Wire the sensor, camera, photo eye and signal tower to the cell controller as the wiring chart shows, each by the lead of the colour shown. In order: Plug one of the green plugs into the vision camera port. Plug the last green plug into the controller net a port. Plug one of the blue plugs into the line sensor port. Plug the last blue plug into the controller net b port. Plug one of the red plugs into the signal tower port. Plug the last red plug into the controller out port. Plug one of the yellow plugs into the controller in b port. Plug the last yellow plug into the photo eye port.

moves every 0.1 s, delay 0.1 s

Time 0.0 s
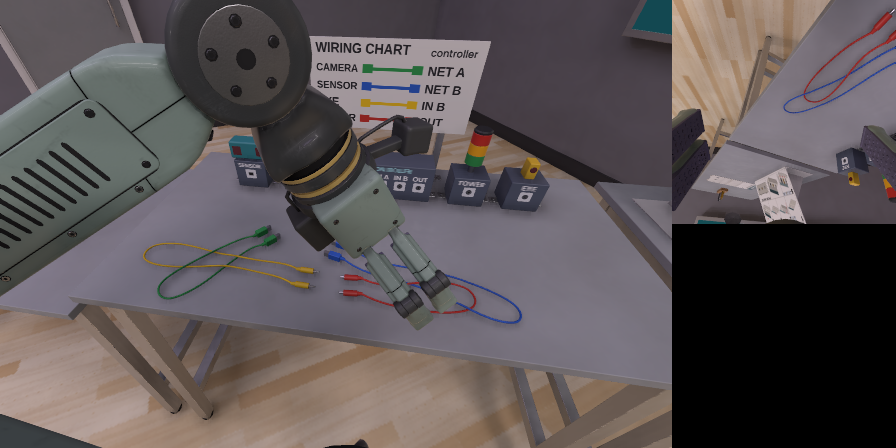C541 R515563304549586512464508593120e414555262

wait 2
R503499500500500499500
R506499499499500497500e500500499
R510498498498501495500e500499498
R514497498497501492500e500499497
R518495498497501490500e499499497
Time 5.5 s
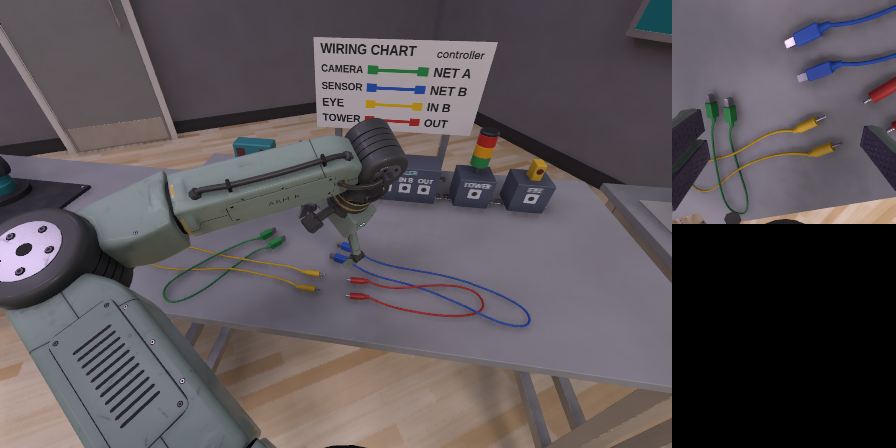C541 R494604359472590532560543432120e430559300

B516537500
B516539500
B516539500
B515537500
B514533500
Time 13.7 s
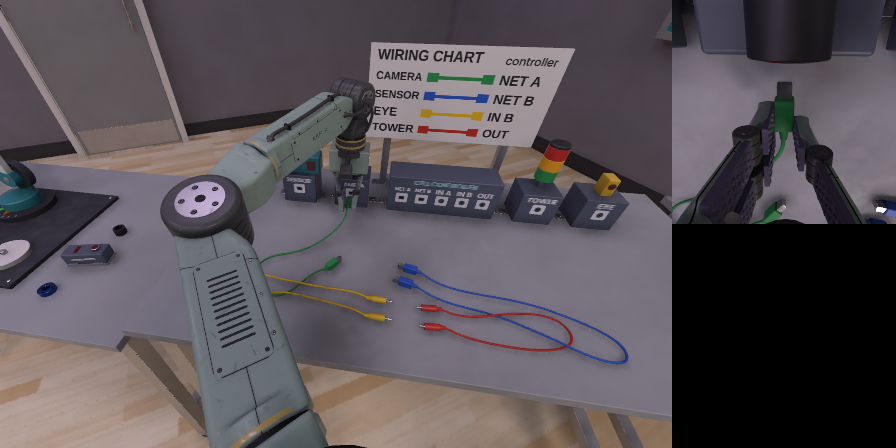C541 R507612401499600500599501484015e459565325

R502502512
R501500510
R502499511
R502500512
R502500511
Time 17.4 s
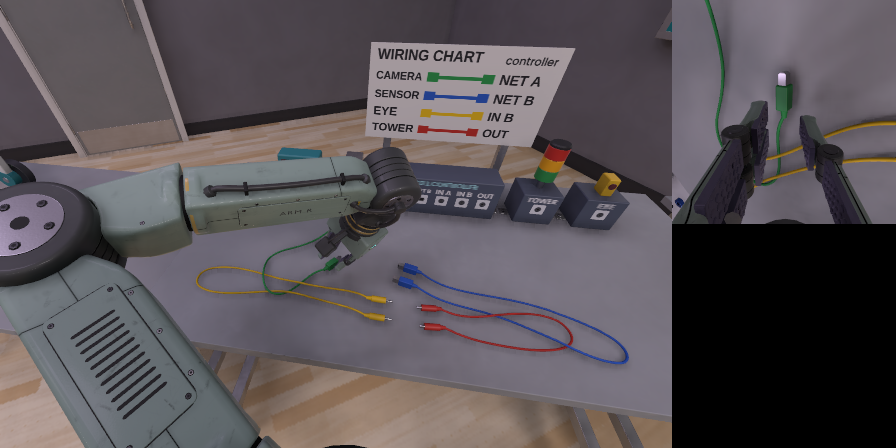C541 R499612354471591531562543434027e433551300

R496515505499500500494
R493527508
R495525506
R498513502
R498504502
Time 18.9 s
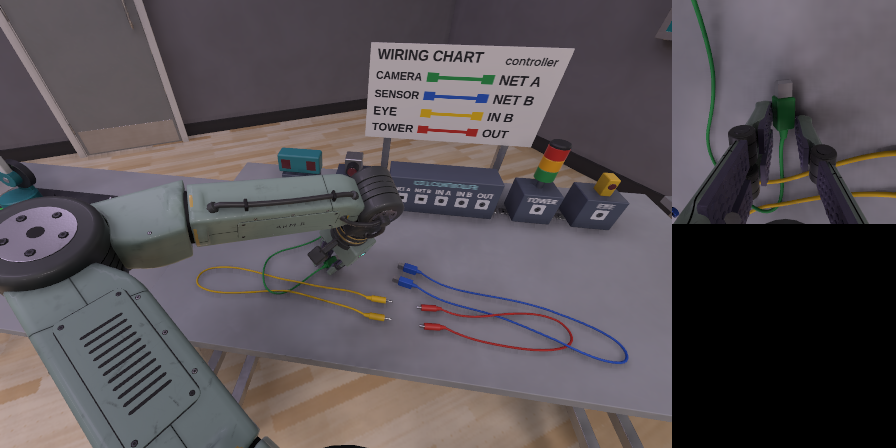C541 R495621358471591531562542434019e432556300

hold
hold
R499501501496501497500
R497502503491501491500
R495503505487500487500
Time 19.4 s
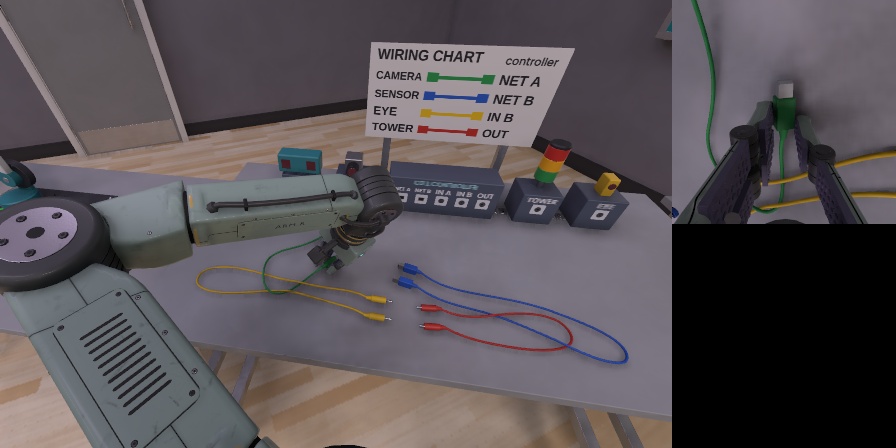C541 R495621359472591529562541433018e431556300

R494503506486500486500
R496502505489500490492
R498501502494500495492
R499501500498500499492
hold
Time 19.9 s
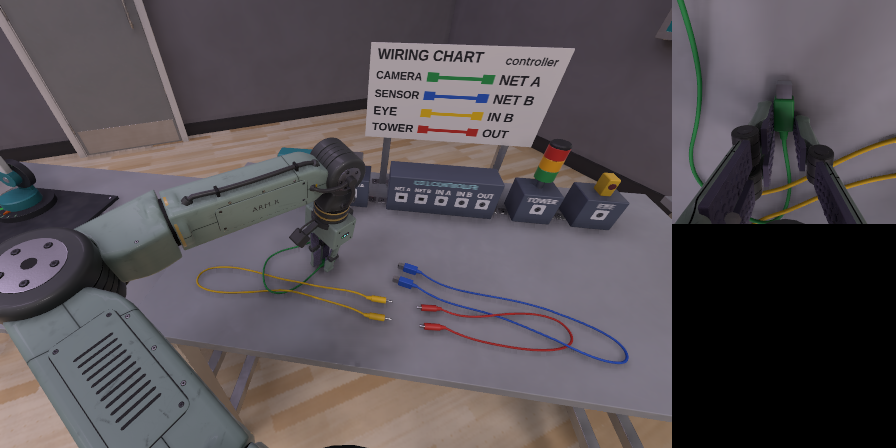C541 R493622361490599510567514427016e428564298

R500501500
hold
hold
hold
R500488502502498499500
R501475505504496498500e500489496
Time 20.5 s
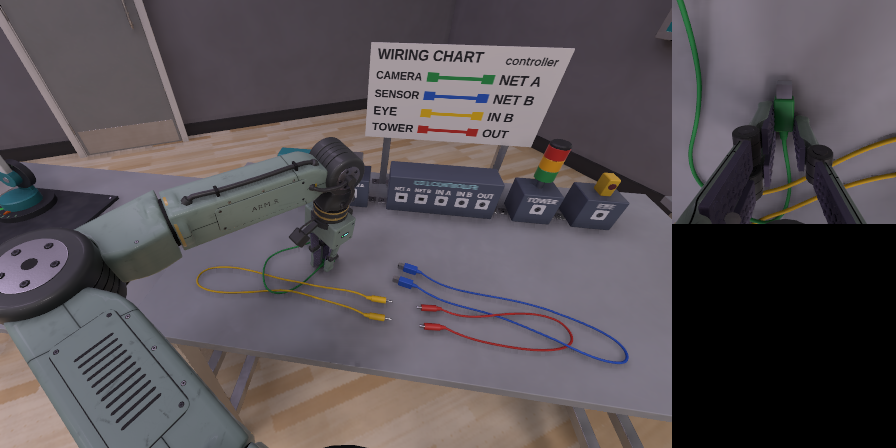C541 R493622361490599510567514427015e428564299

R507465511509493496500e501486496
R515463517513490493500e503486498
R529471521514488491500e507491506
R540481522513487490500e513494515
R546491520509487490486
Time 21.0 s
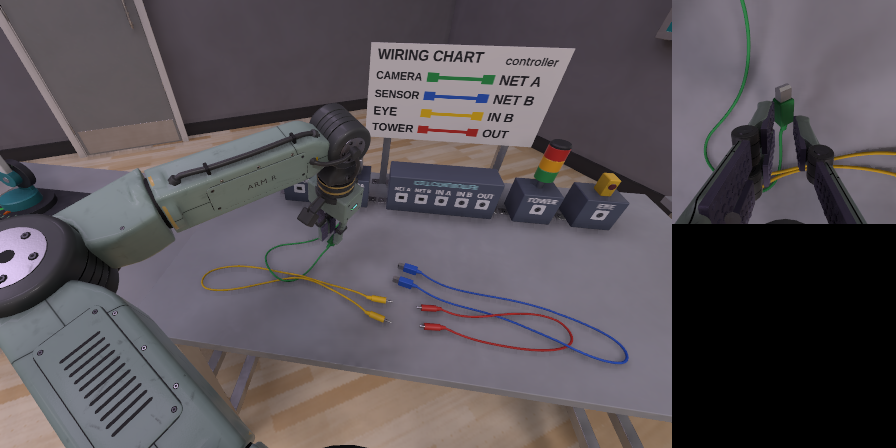C541 R500607367497597526579518441014e429558298

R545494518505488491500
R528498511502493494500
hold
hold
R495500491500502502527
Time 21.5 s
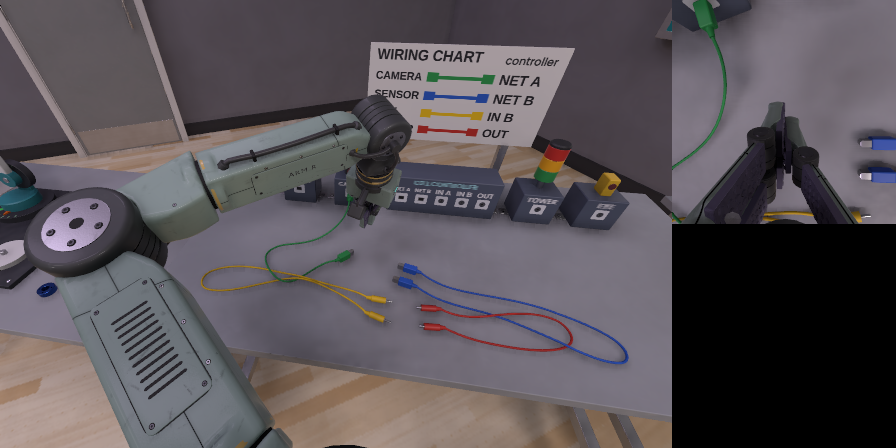C541 R517604374504594534589512456000e437558307

R491502482500504505500
R487503476500511512500
R484505475499517519500
R483509476498520522500e501482493
R483513479498519522500e503483495
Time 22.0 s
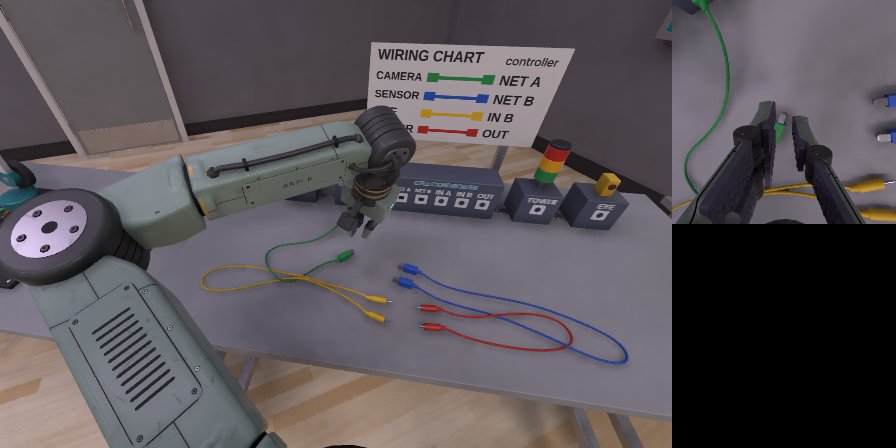C541 R511605365493594534578526444019e435555304

R485517486497516518500e504490499
R490517495497511513500
R494511500498506507500
hold
hold
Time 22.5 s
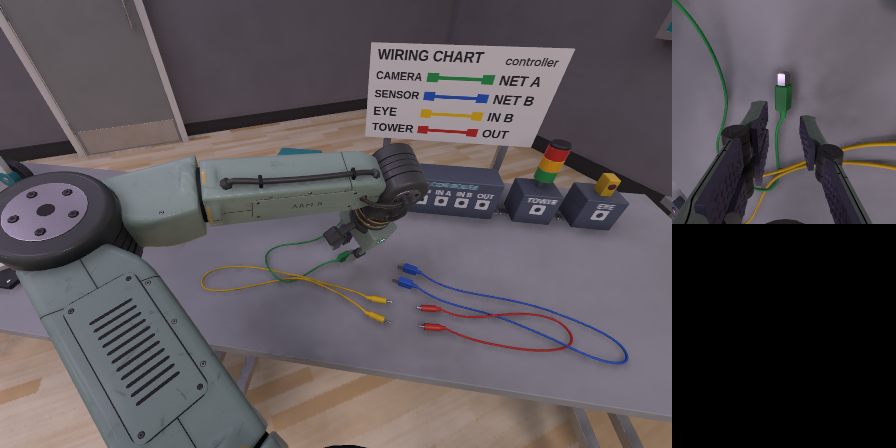C541 R505612359476591535552543426027e436551303

hold
R497515505500500500494
R494527508
R496524506
R499513503
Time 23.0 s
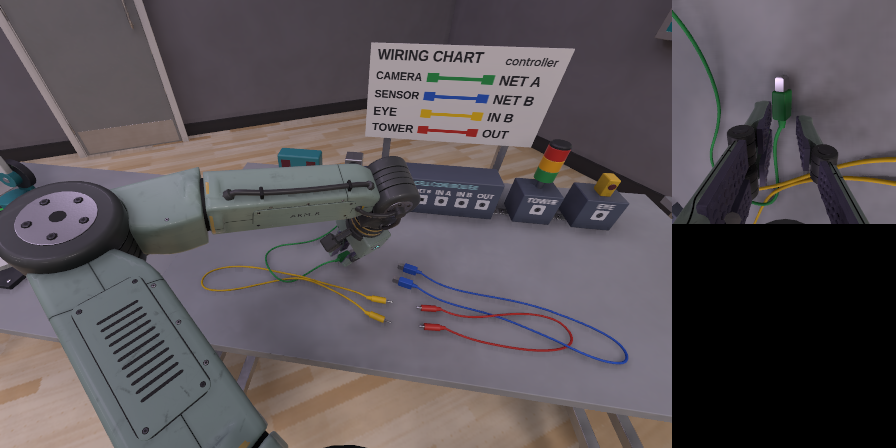C541 R503619362476591535552542426021e436554304

R498505503
R497503505
R496504506e500499499
R496504505
hold
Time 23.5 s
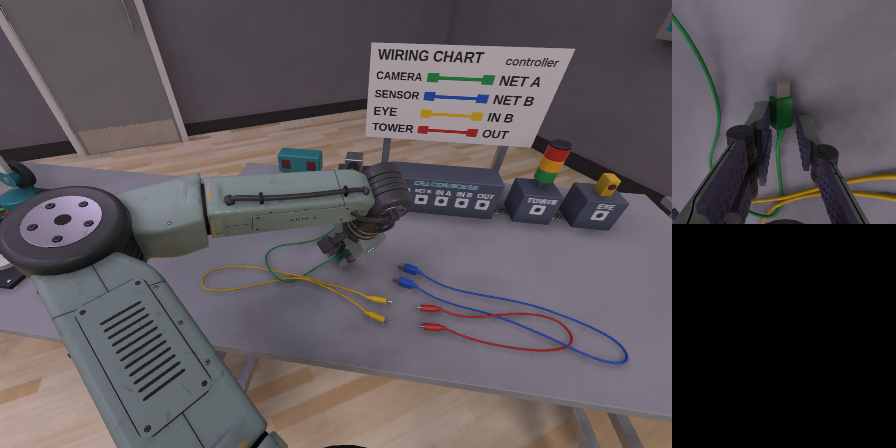C541 R502621364476590536552543426021e435555304

hold
hold
R500502500499500500494
hold
hold
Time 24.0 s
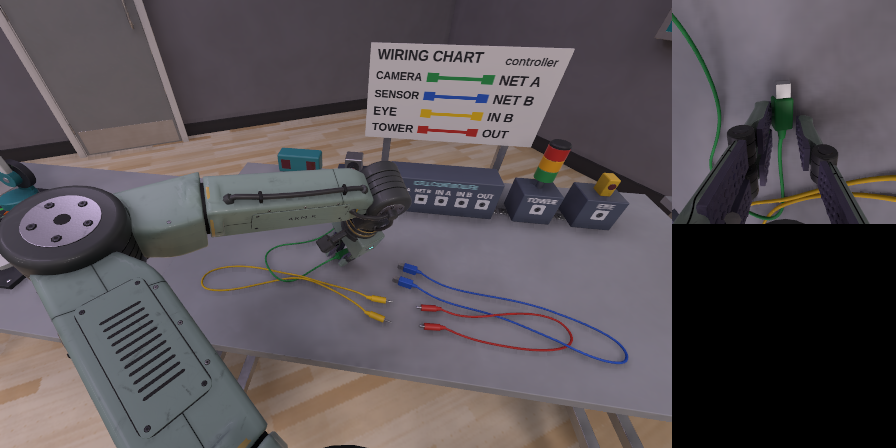C541 R501622364476591535552542426019e435555304

hold
R499502501497500497500
R497502504490500493500
R496502506485500490500
R495503507484500489500
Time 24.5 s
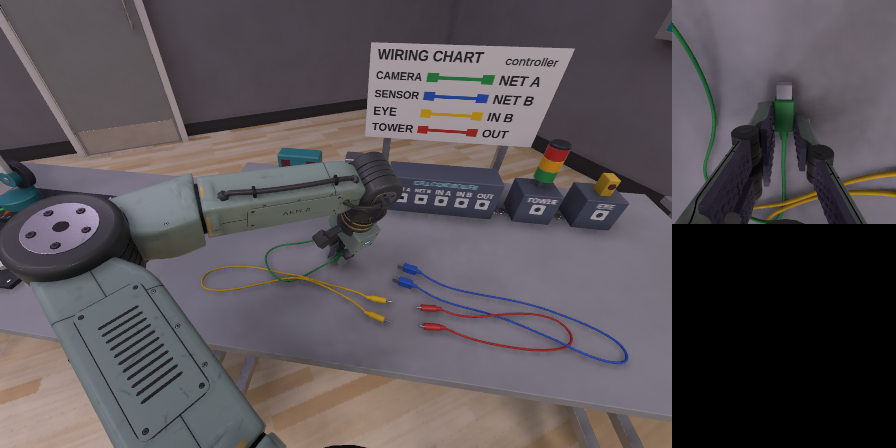C541 R501622365482595526554532422016e434557304

R496502505488500491500
R498501502494500495492
R500501501499500499492
R500501500501500500492
hold
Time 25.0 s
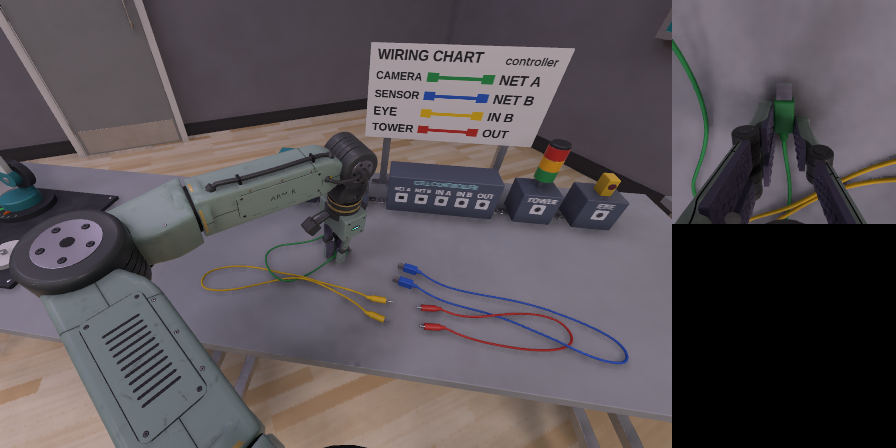C541 R500623367492599512557515419016e433563304

R500501500500500500500
hold
hold
hold
R500488502501498499500
R501474505503495498500e501486496
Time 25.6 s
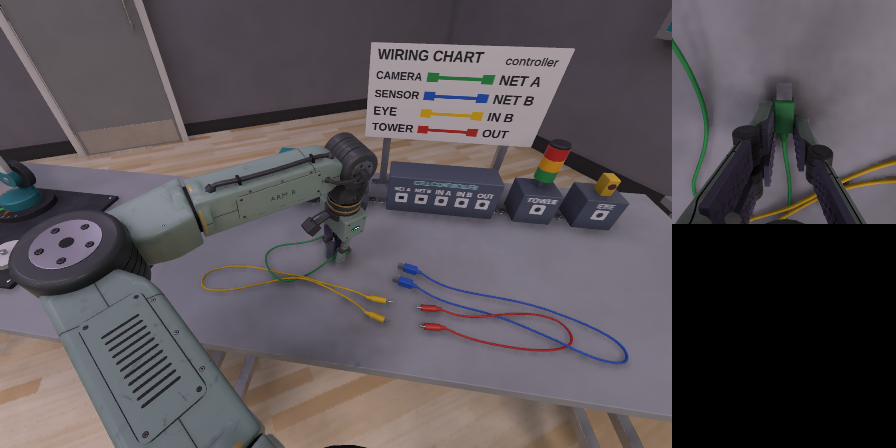C541 R500623367492599512557515419015e433563304

R507463511508489495500e502482496
R516462516511485492500e504485499
R530469519511482491500
R542481518510481490500
R548491516505481490500
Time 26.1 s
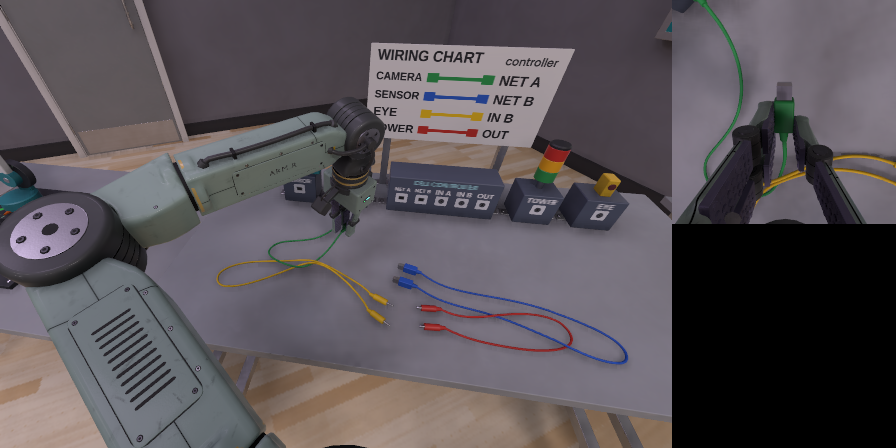C541 R507606373499597524574517435015e435556305

R551496516501481490500e532497528
R548502520495481492500e541498532
R544507525491481495500e549502535
R534513529486482498500e553508534
R525518531484484499500e554513531
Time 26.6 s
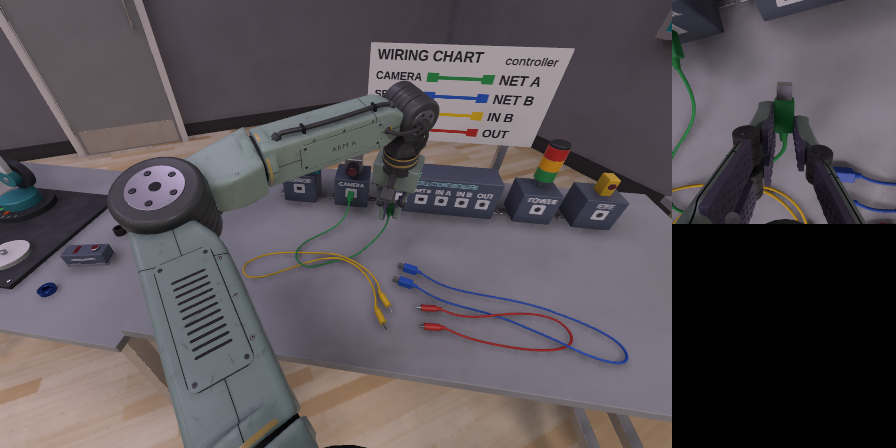C541 R531605383503598522594505465015e455556320

R515518528486487500500e547512523
R508515522491491501500e535511515
R503508512496495501500
R500503504
hold
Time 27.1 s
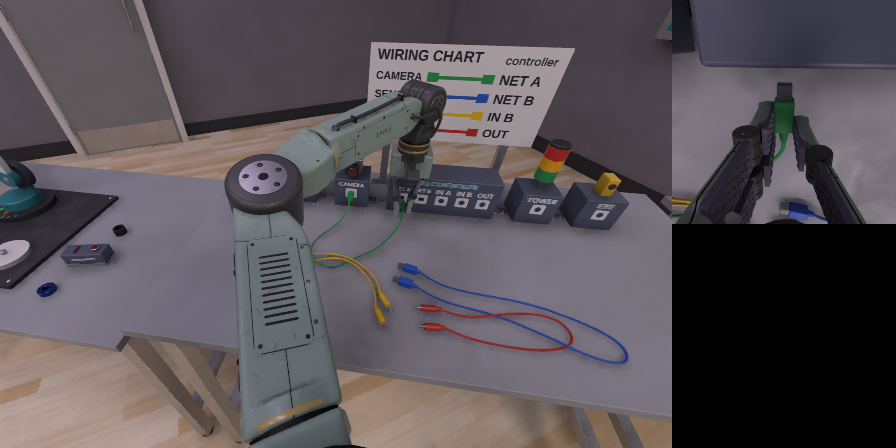C541 R540613395500600501599500485015e477561331

hold
hold
R501501506499501500500
R502502511
R502502511499500501500
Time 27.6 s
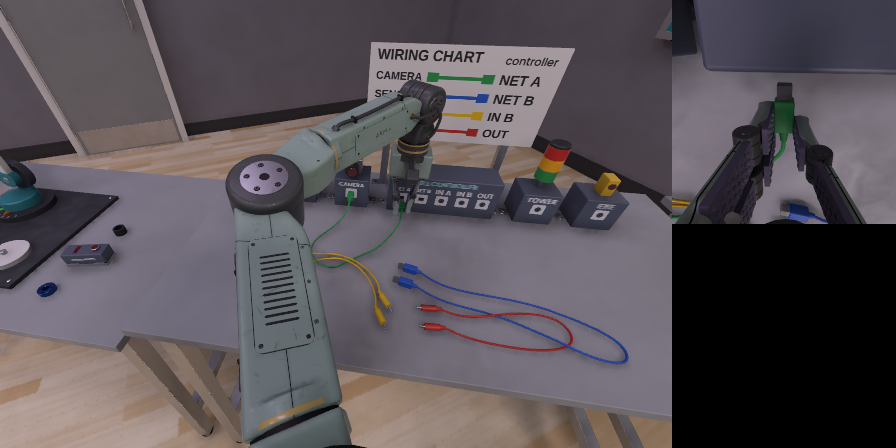C541 R540613397500600501599500485015e477561331

R502501509
R502500510
R502500511
R502500511
R502500511
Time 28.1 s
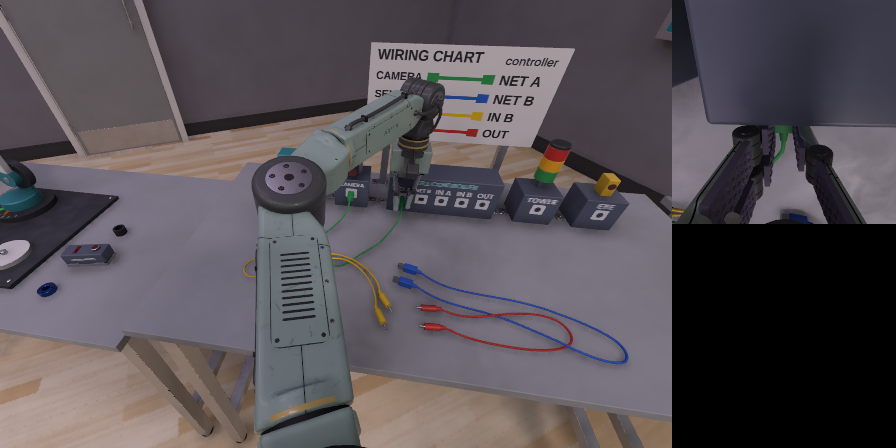C541 R541613402499600499599501485015e484563333

R501500509
R501500506
R500500502
R500500498
hold
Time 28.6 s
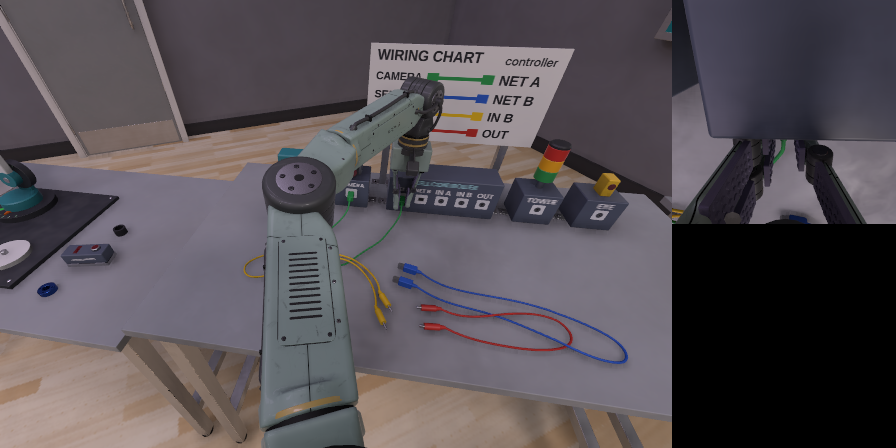C541 R541613403499600499599501485015e486563334

hold
hold
R500500498500500500514
R500500498500500500512
hold
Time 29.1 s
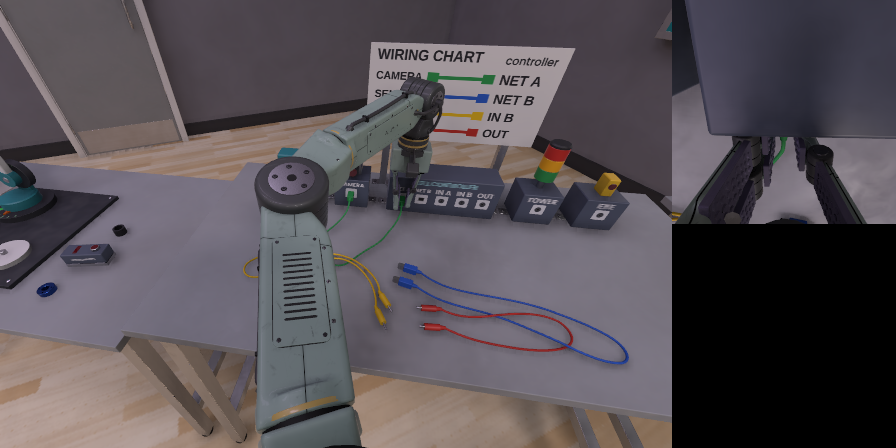C541 R541613402499600500599501485017e484563333

R500499500
hold
hold
hold
hold
R499490496502498499500e491491496
